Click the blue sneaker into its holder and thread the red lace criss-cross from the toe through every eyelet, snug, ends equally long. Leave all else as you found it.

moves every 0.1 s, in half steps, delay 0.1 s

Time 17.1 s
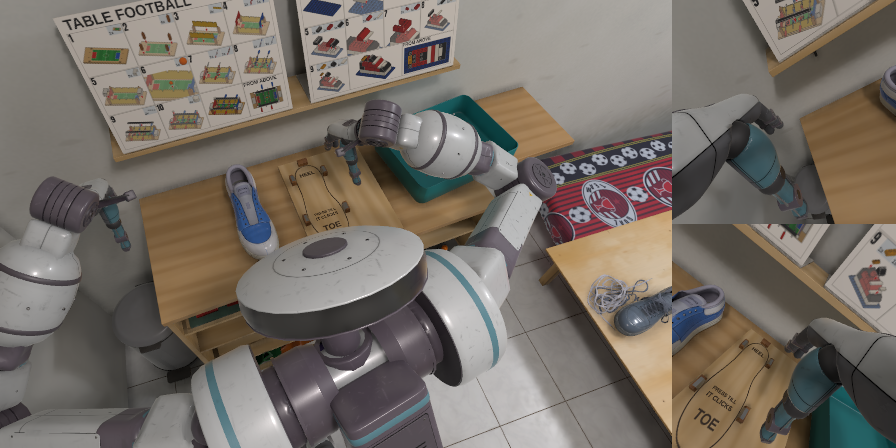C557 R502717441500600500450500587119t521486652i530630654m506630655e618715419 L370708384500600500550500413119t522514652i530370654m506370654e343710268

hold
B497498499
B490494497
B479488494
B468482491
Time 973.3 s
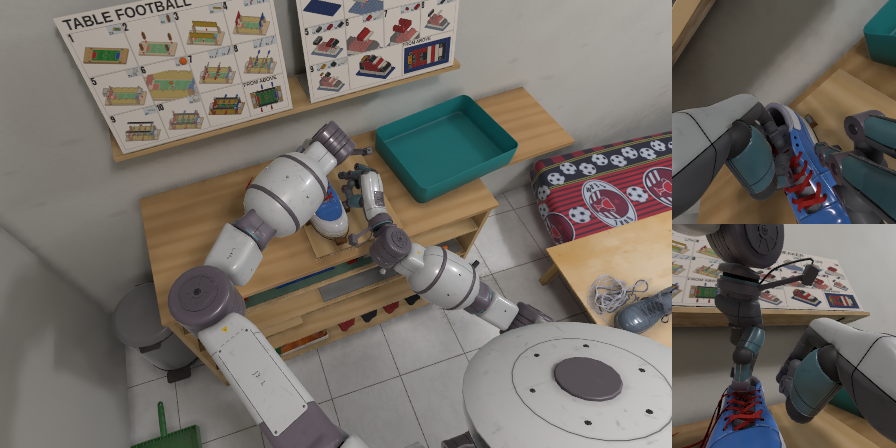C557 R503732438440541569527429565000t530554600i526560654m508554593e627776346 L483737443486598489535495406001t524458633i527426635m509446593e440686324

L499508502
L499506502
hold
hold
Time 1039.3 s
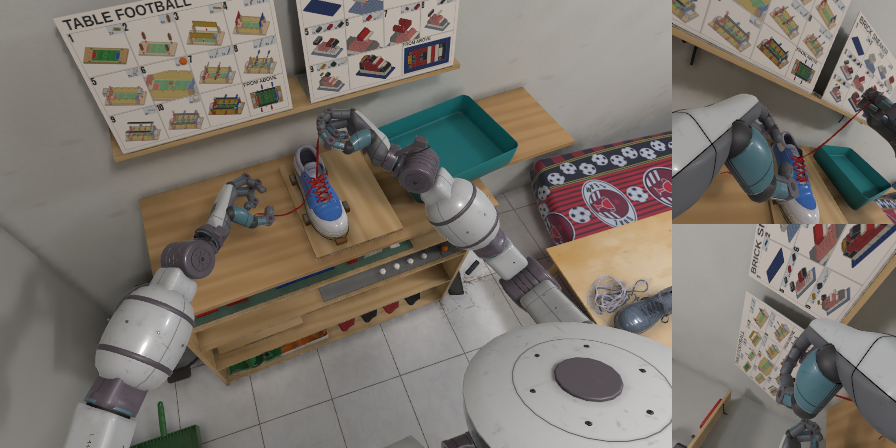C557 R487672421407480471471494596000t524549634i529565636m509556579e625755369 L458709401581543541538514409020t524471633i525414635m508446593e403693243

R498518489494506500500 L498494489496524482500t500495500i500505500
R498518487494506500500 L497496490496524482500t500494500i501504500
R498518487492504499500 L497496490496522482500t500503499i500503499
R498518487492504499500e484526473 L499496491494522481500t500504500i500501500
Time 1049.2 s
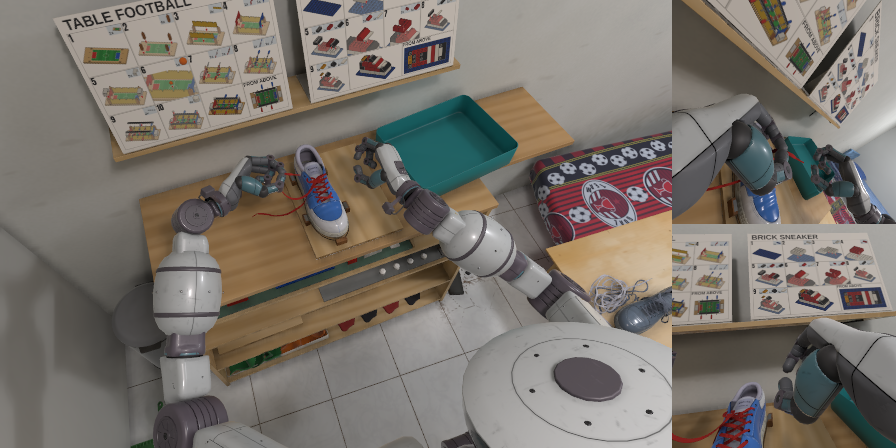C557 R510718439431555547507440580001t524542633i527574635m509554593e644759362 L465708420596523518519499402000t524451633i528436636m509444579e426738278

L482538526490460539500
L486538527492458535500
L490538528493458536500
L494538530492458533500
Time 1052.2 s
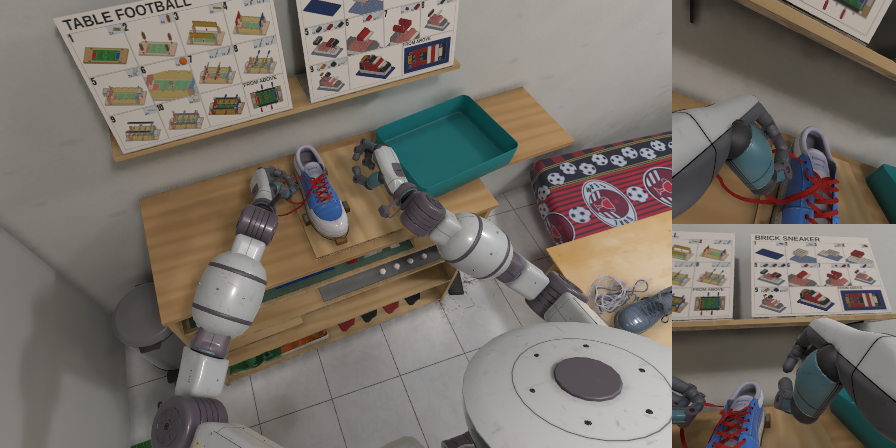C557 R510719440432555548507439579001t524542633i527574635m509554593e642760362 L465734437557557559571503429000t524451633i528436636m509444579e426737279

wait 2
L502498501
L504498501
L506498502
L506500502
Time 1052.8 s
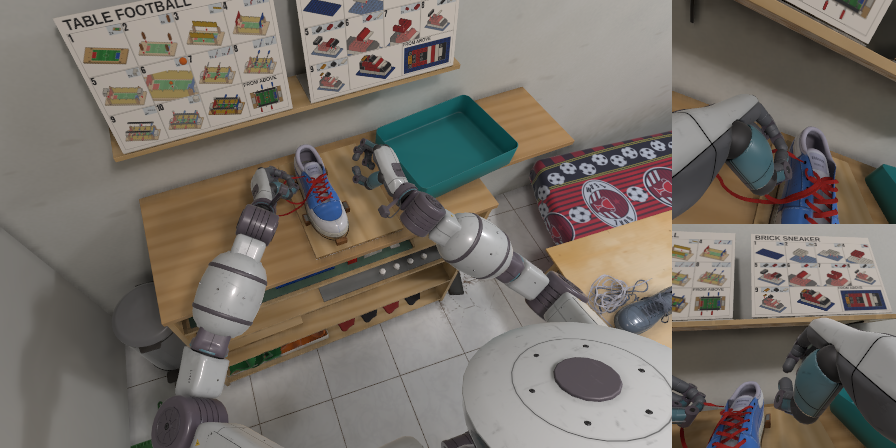C557 R510719440432555548507439579001t524542633i527574635m509554593e642760362 L466734437557557559571503429000t524451633i528436636m509444579e426737279

L505502504
L505502504
L507502505
L508502503
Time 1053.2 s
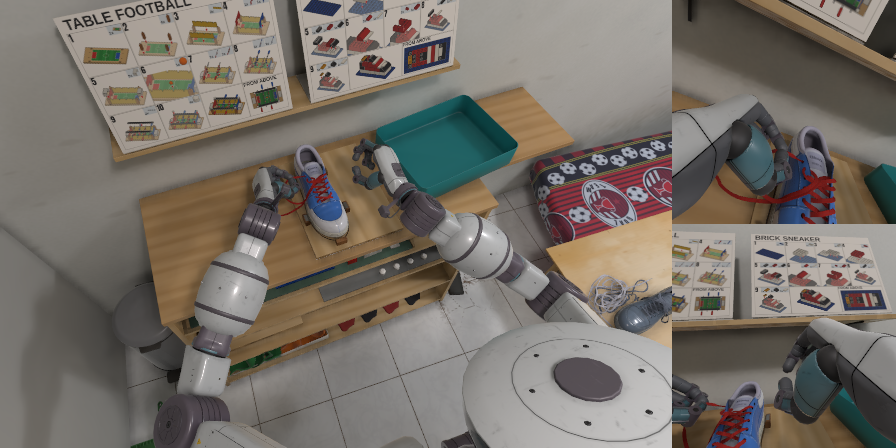C557 R510719440432555548507439579001t524542633i527574635m509554593e642760362 L467734438557557559571503429000t524451633i528436636m509444579e427737280

L508502503
L505502504e499494504
L503502503e499494504
hold
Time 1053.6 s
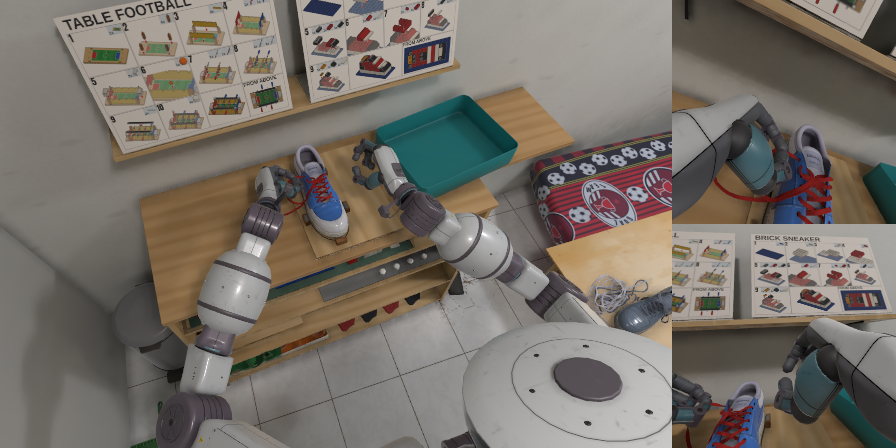C557 R510719440432555548507439579001t524542633i527574635m509554593e642760362 L468735439557557559571503429000t524451633i528436636m509444579e427738281

hold
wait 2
L499498497
hold
hold
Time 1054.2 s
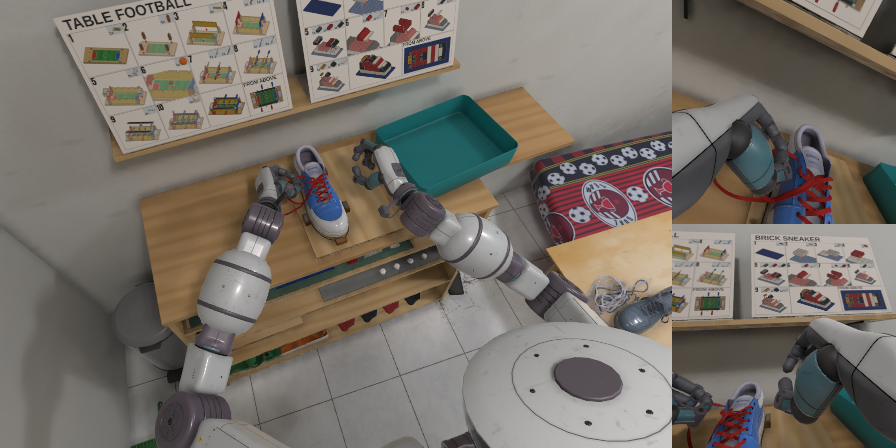C557 R510719440432555548507439579001t524542633i527574635m509554593e642760361 L468735439557557559571503429000t524451633i528436636m509444579e427737281

hold
hold
L503506503510502491500
L507512505518504481500
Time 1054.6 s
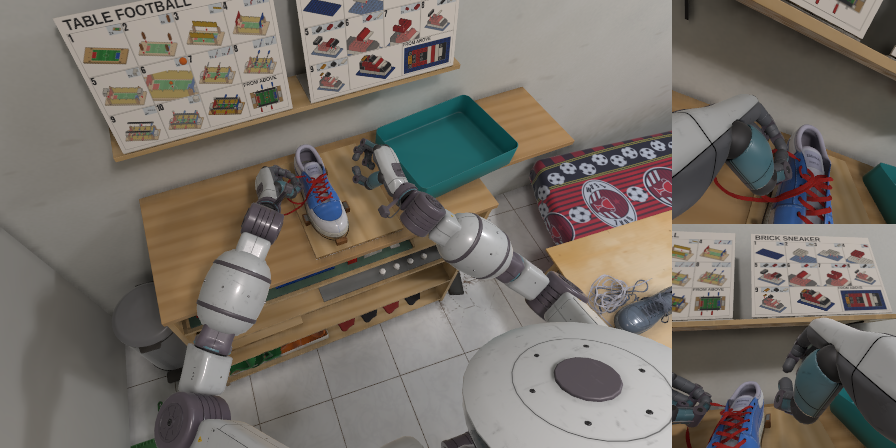C557 R510719440432555548507439579001t524542633i527574635m509554593e642760361 L468735439557557559571503429000t524451633i528436636m509444579e427737280

R500500500 L507518505521504476500
L507512505521502478500
L509510505517502483500
L512506508513502488500
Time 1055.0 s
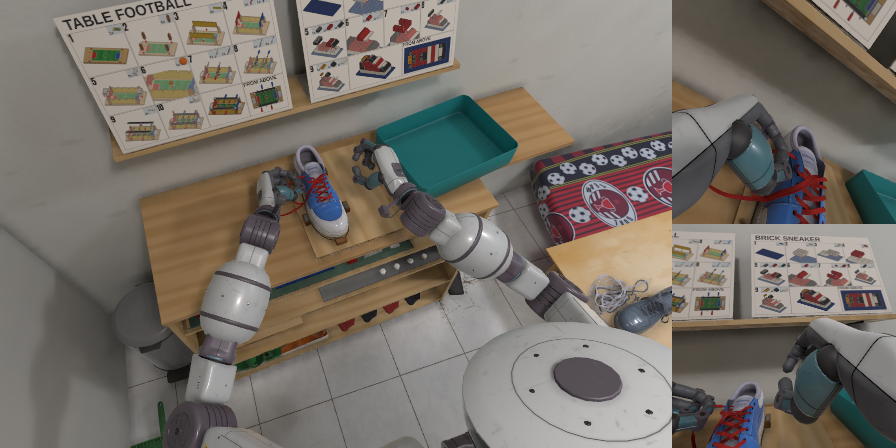C557 R510719440432555548507439579001t524542633i527574635m509554593e643760362 L470736440565540564569502428000t524451633i528436636m509444579e430745277

L512504508508502490500
L513502507505502493500
L509502505504500495500
L509502505
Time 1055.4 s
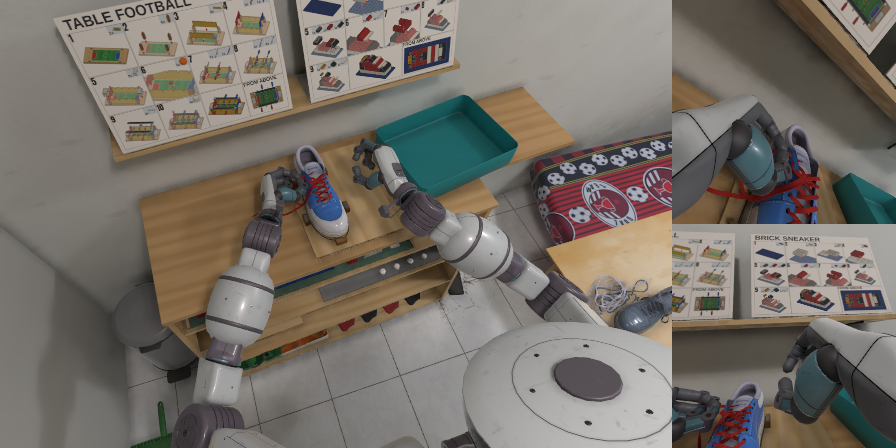C557 R510719440432555548507439579001t524542633i527574635m509554593e643760362 L472736442569531565568502427000t524451633i528436636m509444579e433748277

L507502505
hold
hold
hold
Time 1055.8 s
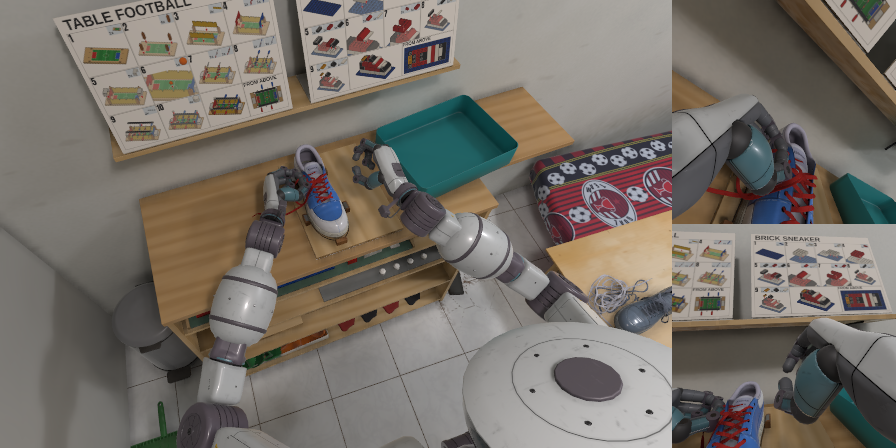C557 R510719440432555548507439579001t524542633i527574635m509554593e643760362 L474737442569529566569502427000t524451633i528436636m509444579e434750277

Lt501492496i502508495m500501501
Lt500498497i500501497m500501506
Lt500505499i499492499m500500507
Lt499508500i498490500m500502510
Lt500508501i498490501m500501509
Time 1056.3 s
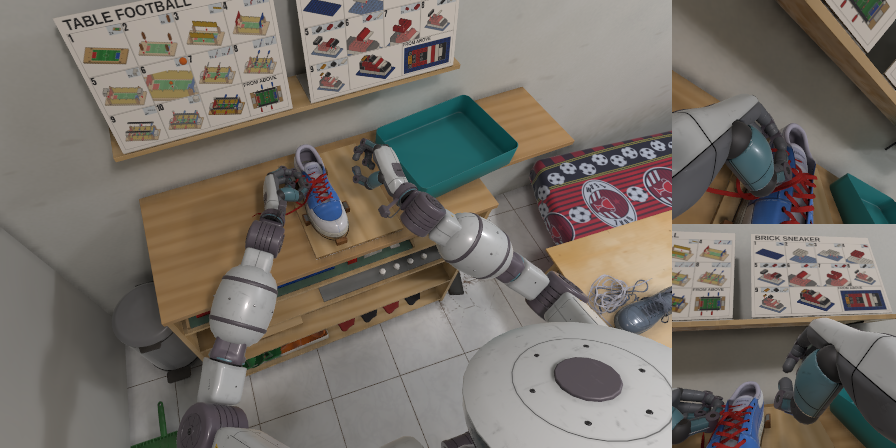C557 R510719440432555548507439579001t524542633i527574635m509554593e643760362 L474737442569529566569502427000t524453632i527431634m509445585e434750277

Li499494501
Li500498500
Lt500501501i500501500
Li500501500
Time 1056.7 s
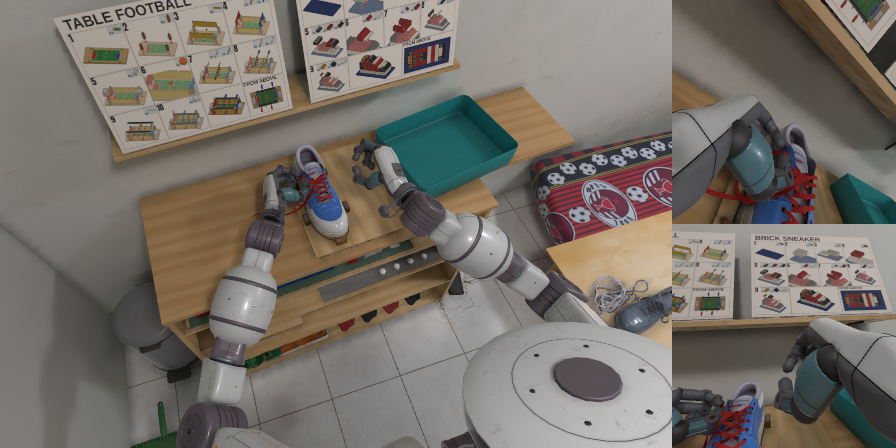C557 R510719440432555548507439579001t524542633i527574635m509554593e643760362 L474737442569529566569502427003t524459633i526424635m509446592e434750277

hold
hold
hold
Lt501500500
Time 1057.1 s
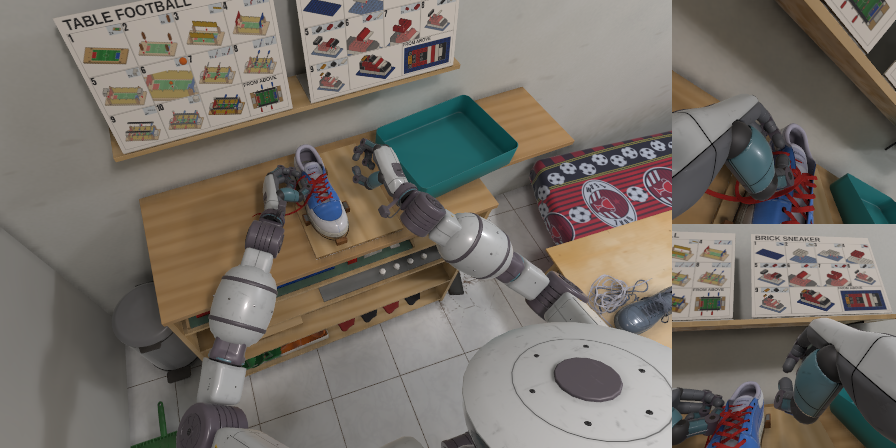C557 R510719440432555548507439579001t524542633i527574635m509554593e643760362 L473737442569529566569502427003t524459633i526425635m509446592e434749277

hold
L497494497
L492486493
L489478490495502507500t500499500i500501500
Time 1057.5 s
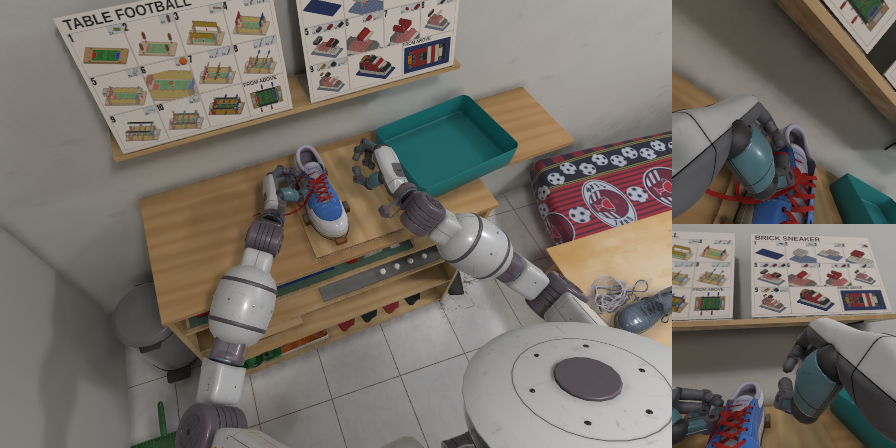C557 R510719440432555548507439579001t524542633i527574635m509554593e643760361 L473736442569529566569502427003t525459633i526425635m509446592e434749277

L491478495487508519500t500497499i501503499m500500499e459438509
L496480499478512531500t499499500i500501500m500500501e451414523
L499484502475512535500e460412535
L503486503472514537500
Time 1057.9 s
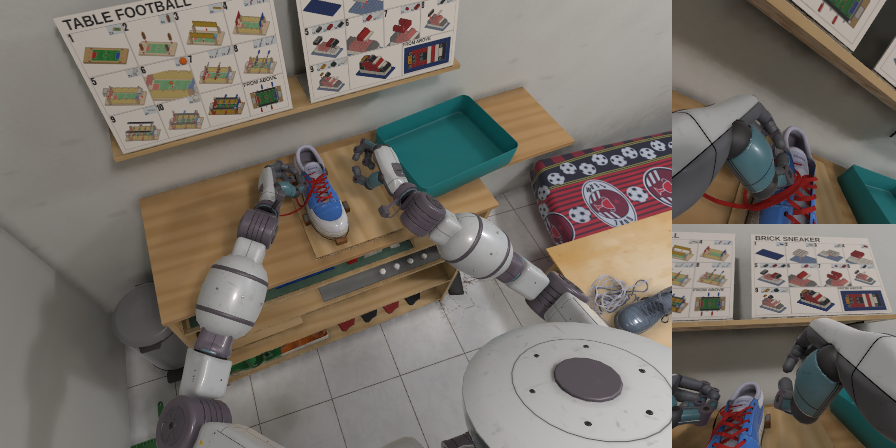C557 R510719440432555548507439579001t524542633i527574635m509554593e643760361 L472733441567546558564504423000t524457633i527426635m509446592e427739279

L504484506472514537500
L502484505471514539500
L504484506471514539500
L506484506472514537500
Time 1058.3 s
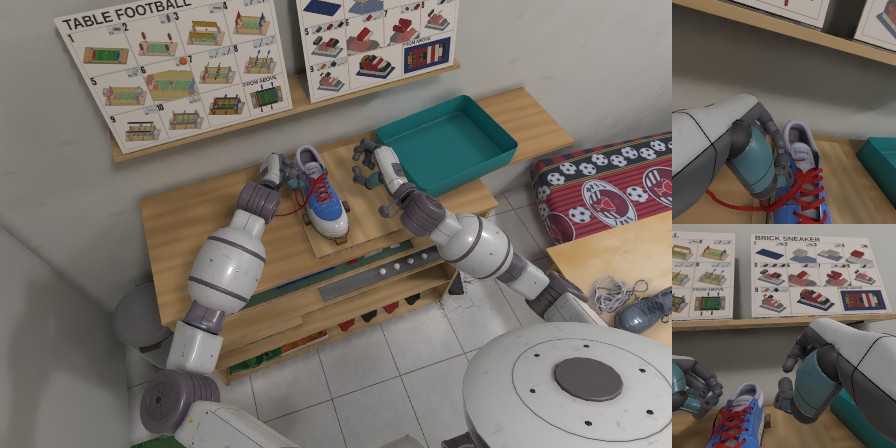C557 R510719440432555548507439579001t524542633i527574635m509554593e643760361 L472731441556573540555505416001t524457633i527426635m509446593e423724288

L506486506472514537500
L507486505471514539500e513432560
L509486505471514539500e518430562
L508486507472512537500
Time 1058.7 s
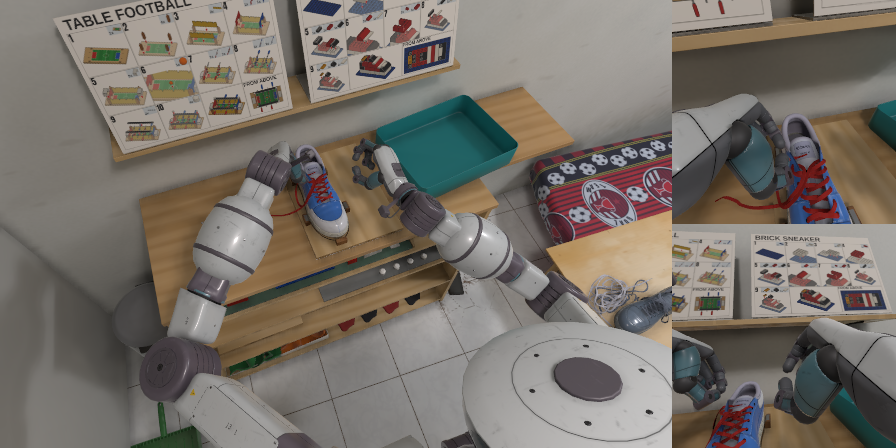C557 R510719440432555548507439579001t524542633i527574635m509554593e643760361 L473729441536591519545501411001t524457633i527426635m509446593e425710300

L510488508472512537500
L507492505478510531500
hold
L498500499496502505500
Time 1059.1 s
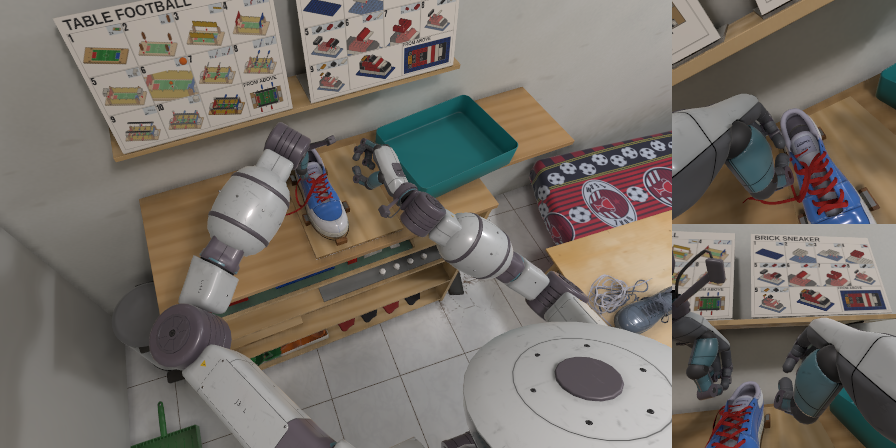C557 R510719440432555548507439579001t524542633i527574635m509554593e643760361 L474728442515599501538495408001t524457633i527426635m509446593e430699312

hold
hold
L518502509493486513500
L533504516486474522500
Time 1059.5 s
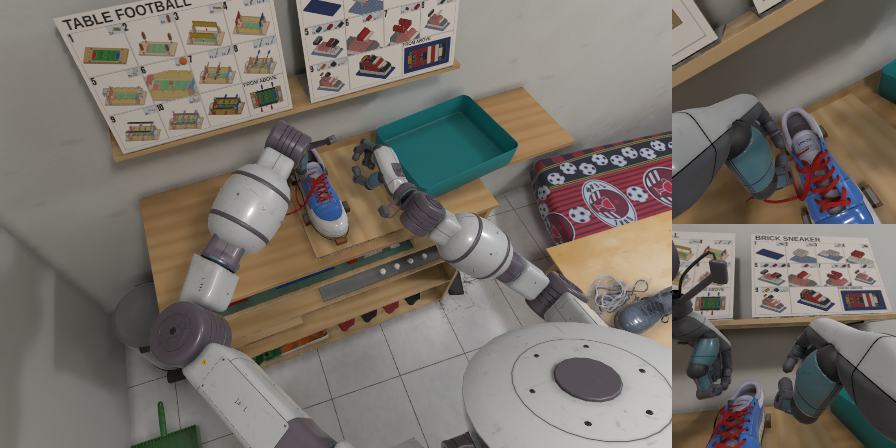C557 R510719440432555548507439579001t524542633i527574635m509554593e643760361 L473728441514599500539494408001t524457633i527426635m509446593e431698313

L538504518485474524500
L527508514489480519500
L514514507e525488526
L506518502499496504500
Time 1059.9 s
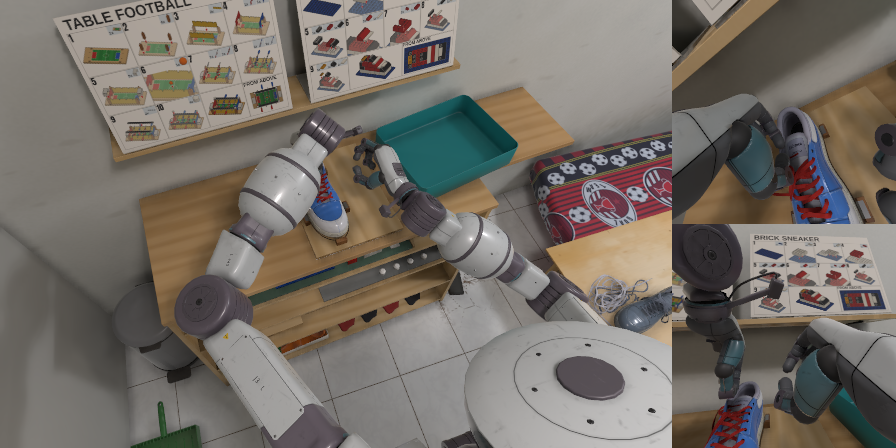C557 R510719440432555548507439579001t524542633i527574635m509554593e643760361 L480730444500600492554493416001t524457633i527426635m509446593e441694324

L504520501
L508520503
L505512504
hold
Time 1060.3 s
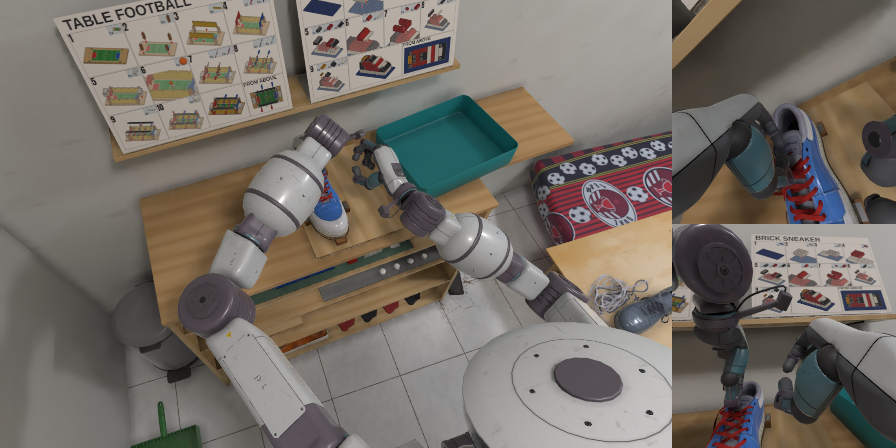C557 R510719440432555548507439579001t524542633i527574635m509554593e643760361 L480734445500600492555493417001t524457633i527426635m509446593e442694325

hold
hold
L501506498
L503512499
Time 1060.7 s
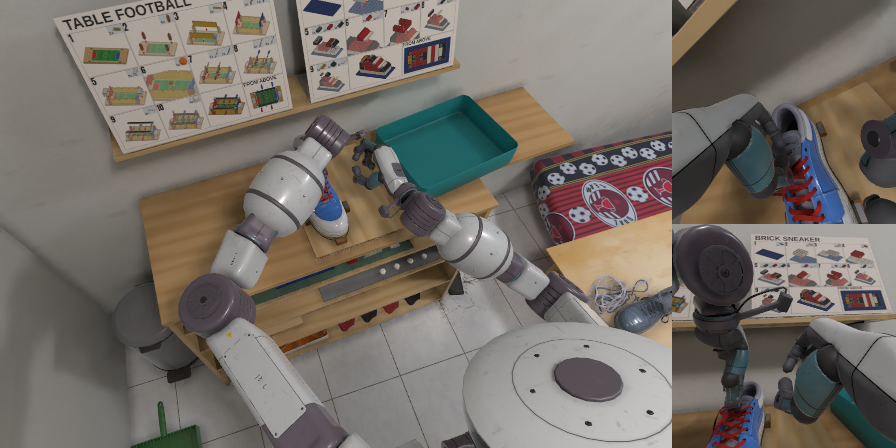C557 R510719440432555548507439579001t524542633i527574635m509554593e643760361 L480734445500600492555493417001t524457633i527426635m509446593e442694325

L502514501
L501512503
L500510500
L500510500
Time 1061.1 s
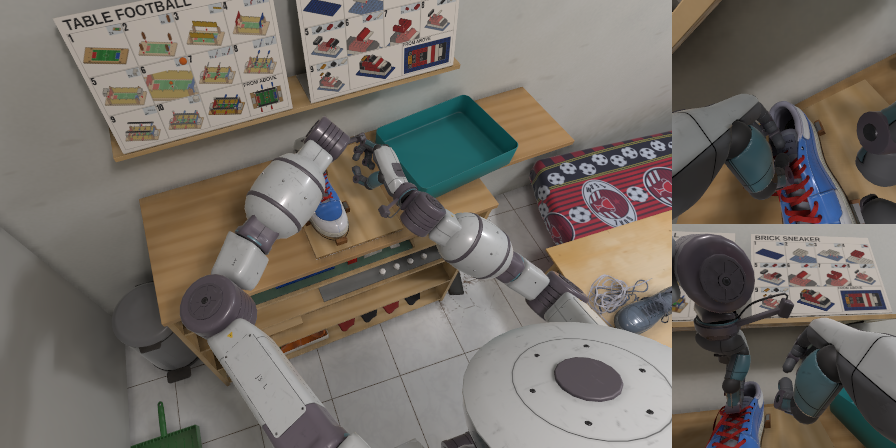C557 R510719440432555548507439579001t524542633i527574635m509554593e643760361 L481736445500600492555493417001t524457633i527426635m509446593e442696325

hold
hold
Lt500499500i500502500
Lt500496500i500505500
hold
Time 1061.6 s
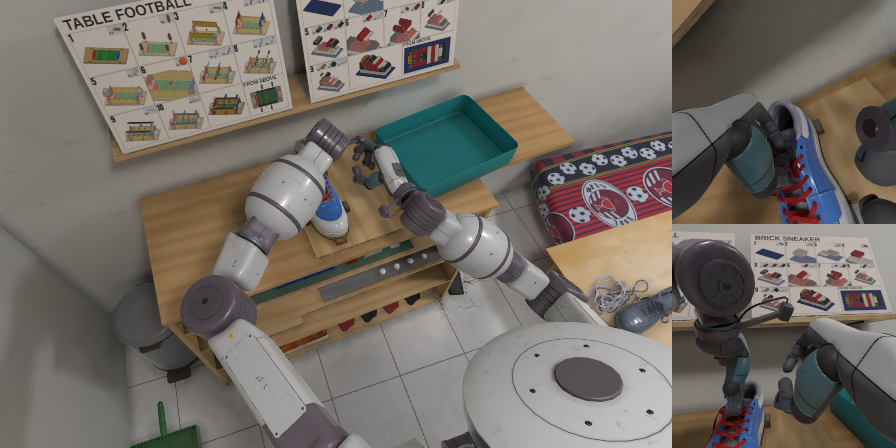C557 R510719440432555548507439579001t524542633i527574635m509554593e643760361 L481737445500600492555493417001t524457633i527426635m509446593e443696325

Lt500496500i500505500
Lt500496500i500505500
Li500505500
Lt500496500i501505499
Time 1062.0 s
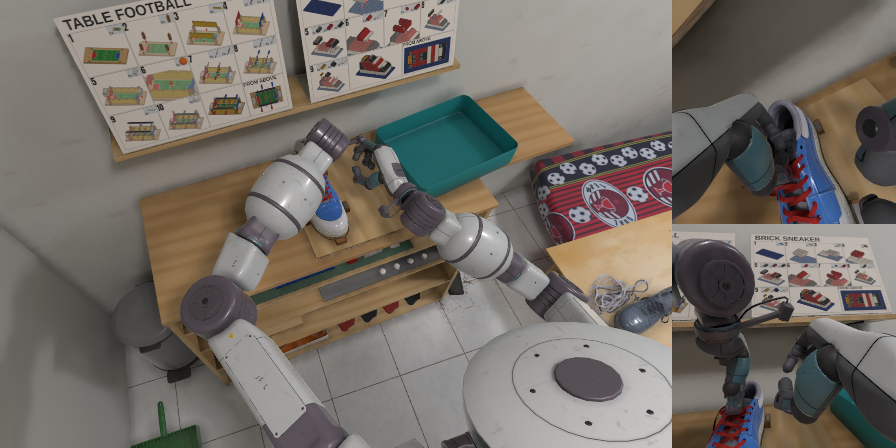C557 R510719440432555548507439579001t524542633i527574635m509554593e643760361 L481737445500600492555493417000t524453633i527432636m509446593e443696325

Lt500496500i501505499
Lt500495499
Lt500498498i500503498m500500499
Lt501495497i501506496m500500497
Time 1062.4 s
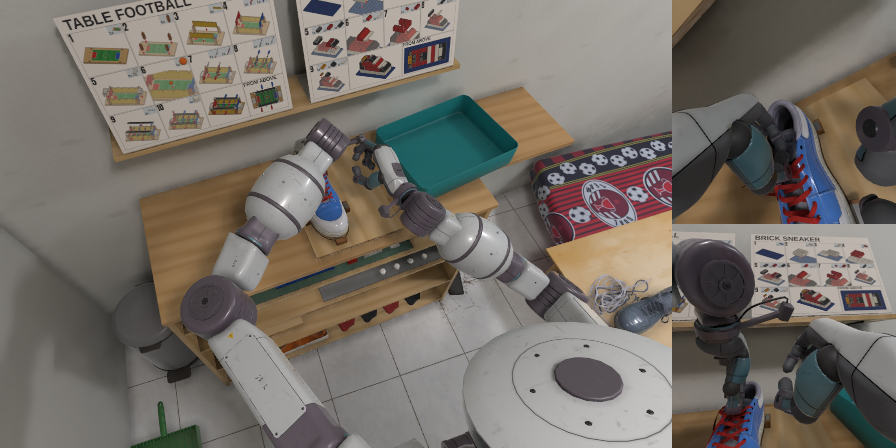C557 R510719440432555548507439579001t524542633i527574635m509554593e643760361 L481737445500600492555493417000t524451635i528434637m509446593e443696325

Lt501493496i502508495m500501496
L502494501t501490495i502509494m500501496
L504488501i502510494m500500496
L506484502m500500496
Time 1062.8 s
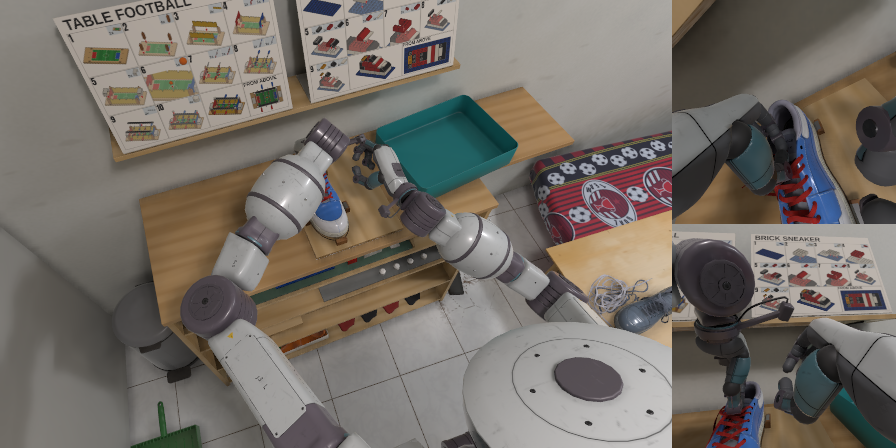C557 R510719440432555548507439579001t524542633i527574635m509554593e643760361 L481737445500600492555493417000t525451634i528435636m509447589e443696325

L508484503m500500496
L508484503m500500496
L506486502m500500496
L504490501m500500496
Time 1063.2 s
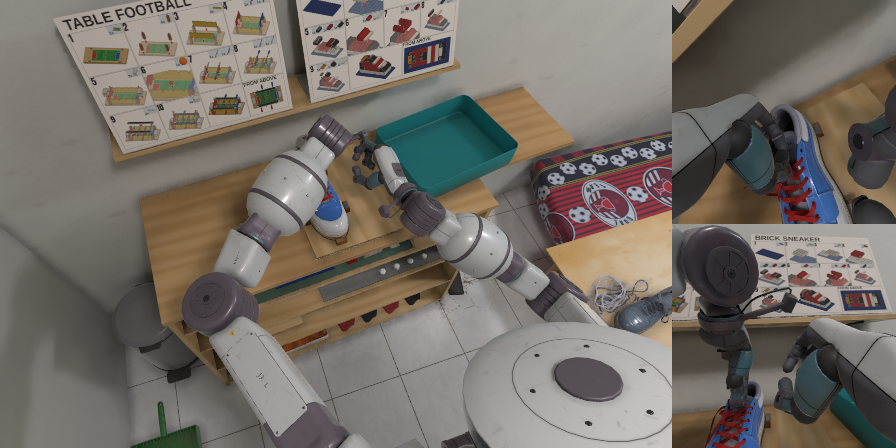C557 R510719440432555548507439579001t524542633i527574635m509554593e643760361 L482734445500600492555493417000t525451634i529435636m509447584e443695326

L502496501m500499497
Lm500499498
Lm500499498
Lm500498498
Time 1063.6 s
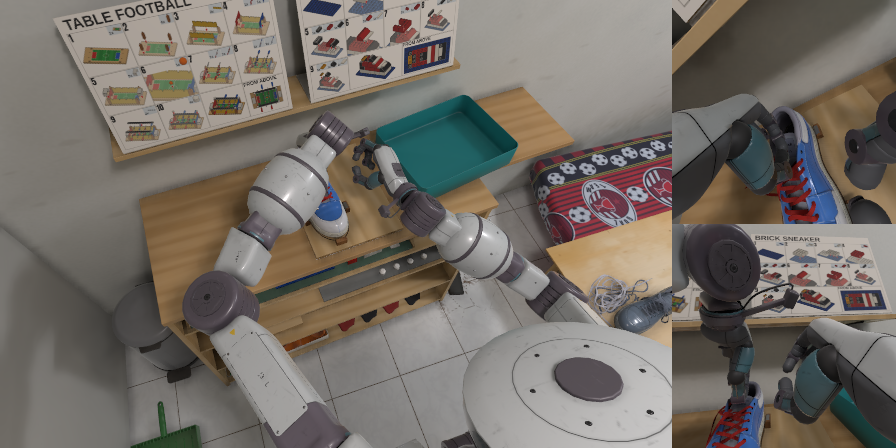C557 R510719440432555548507439579001t524542633i527574635m509554593e643760361 L483733445500600492555493417000t525451634i529435636m509446580e444694326

hold
hold
L504492499514502486500e476512477
L510482497527504472500e456528452
L508476494532506463500e448542439
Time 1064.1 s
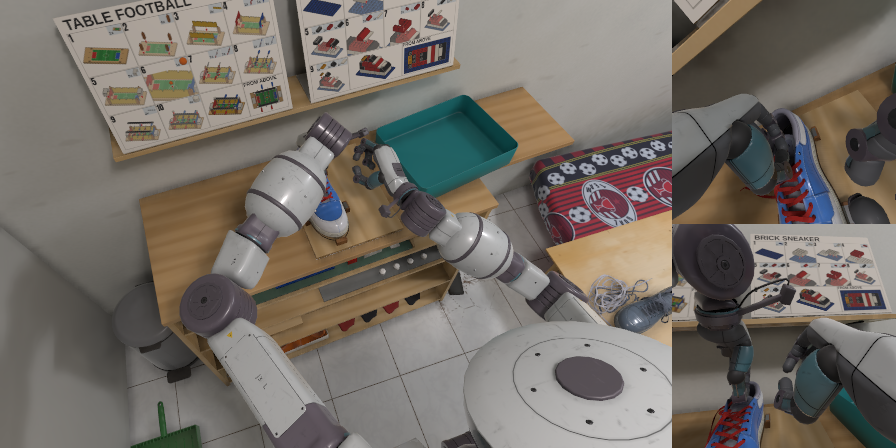C557 R510719440431555548507439579001t524542633i527574635m509554593e643760361 L484731446506600498554495416000t525451634i529435636m509444578e442695325

L509476493533506461500e452548438
L505474491530508458500e455550435
L500468489528510453500e460550435
L494462487526512450500e465548437
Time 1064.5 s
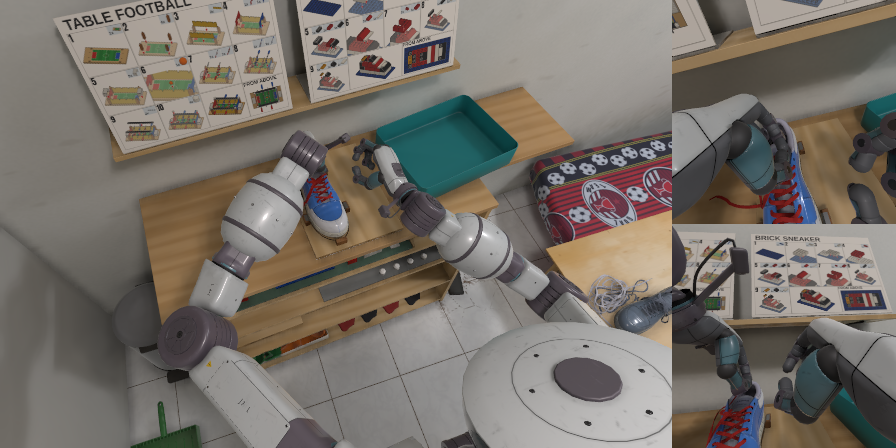C557 R510719440431555548507439579001t524542633i527574635m509554593e643760362 L487725445533592518549499413000t525451634i529435636m509444578e433704313

L493462485525512449500
L493462485525512449500
L495464485525510449500
L494462487528510453500
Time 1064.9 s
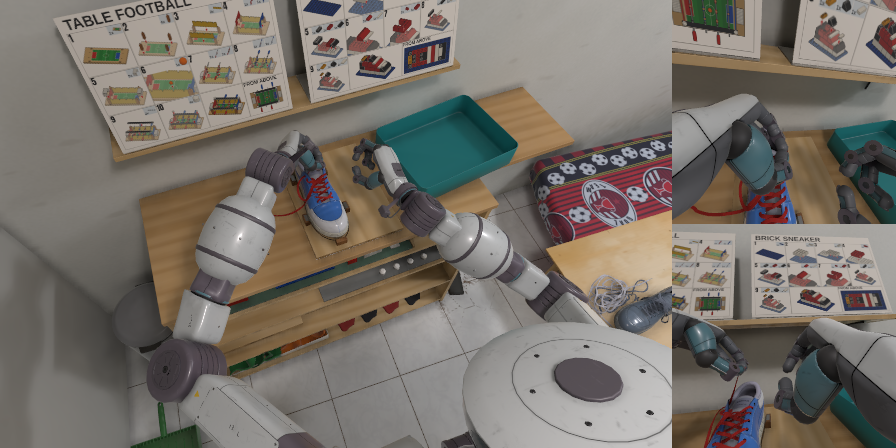C557 R510719440431555548507439579001t524542633i527574635m509554593e643760361 L487716442564571528541499409000t525451634i529435636m509444578e427714301

L494458487531510456500
L495456485531508460500
L495454483531506462500e506550466
L495452485532506465500
